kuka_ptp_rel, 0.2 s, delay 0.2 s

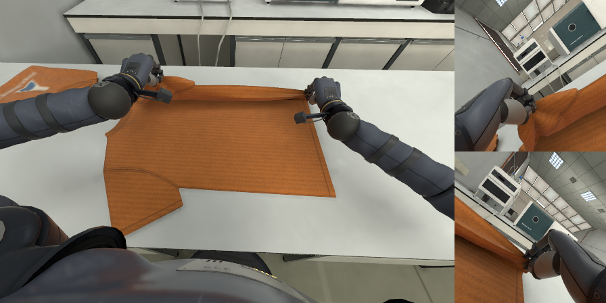R joints 58 46 -69 104 -9 -45 79, 683 -157 54, 70 12 -70, 69 12 71, 0, tips 15 38 125, 22 52 126, 3 51 126, -12 46 122, -27 49 110. L joints 71 79 -75 134 9 -65 84, 553 324 129, 64 11 -76, -75 -13 -65, 0, tips 20 -50 121, 22 -59 127, 5 -47 123, -12 -47 122, -27 -49 110. Torso joints 635. Base. Head 12 55. Camera 121 15 436, 56 12 -82, 21 -98 0

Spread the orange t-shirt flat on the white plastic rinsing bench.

R: PTP_REL {A1 -1.07, A2 0.47, A3 0.37, A4 0.58, A5 -1.19, A6 0.15, A7 0.84}
L: PTP_REL {A1 -1.76, A2 0.96, A3 -0.82, A4 1.64, A5 -2.67, A6 -0.50, A7 1.91}
